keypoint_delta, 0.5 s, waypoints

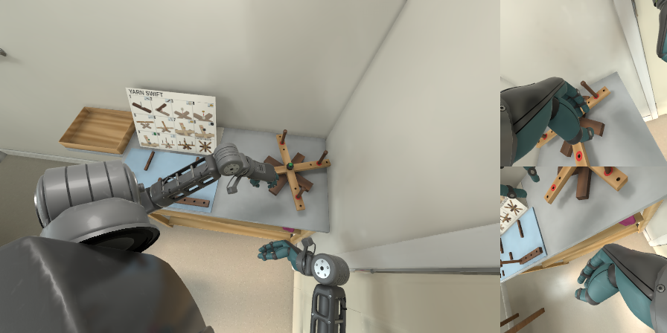R 41 706 49, -94 33 -12, 22 80 55, 10, tips 15 34 125, 21 59 125, 4 59 125, -12 60 122. L 50 666 280, 3 100 5, -100 3 -9, 29, tips 15 -25 124, 24 -69 125, 6 -69 125, -10 -40 66. Base. Head 61 62. Camera 879, 0 88 47, 100 0 0

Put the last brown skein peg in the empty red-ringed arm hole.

R500500500t500500499i500500500m500500500r500500500 L302502506497500491496501497t500500500i499500501m500499500r500500500 B500500500 E500500
